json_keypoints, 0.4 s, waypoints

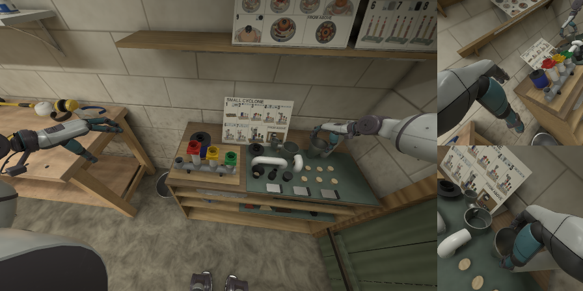R 729 -498 146, 1 0 -100, 92 39 0, 88, tips 22 4 154, 30 113 155, 6 112 154. L 445 482 335, 36 -20 -91, -79 45 -41, 119, tips 21 14 152, 30 -130 154, 6 -130 154. Base. Camera 122 8 754, 65 7 -76, 11 -99 0
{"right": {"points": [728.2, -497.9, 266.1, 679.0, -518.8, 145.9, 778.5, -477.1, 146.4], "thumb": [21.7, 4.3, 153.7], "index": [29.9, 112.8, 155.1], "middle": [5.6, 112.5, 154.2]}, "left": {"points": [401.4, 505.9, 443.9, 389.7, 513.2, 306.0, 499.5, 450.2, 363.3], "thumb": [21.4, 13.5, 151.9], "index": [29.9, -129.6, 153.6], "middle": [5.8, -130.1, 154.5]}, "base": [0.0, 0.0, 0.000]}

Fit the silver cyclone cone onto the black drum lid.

{"right": {"points": [727.5, -480.6, 324.9, 685.1, -498.6, 204.7, 771.2, -462.6, 205.2], "thumb": [23.6, 41.4, 150.1], "index": [29.0, 88.6, 154.4], "middle": [6.5, 99.5, 152.7]}, "left": {"points": [401.1, 506.2, 443.8, 389.4, 513.5, 305.8, 499.3, 450.4, 363.1]}, "base": [0.0, 0.1, 0.000]}
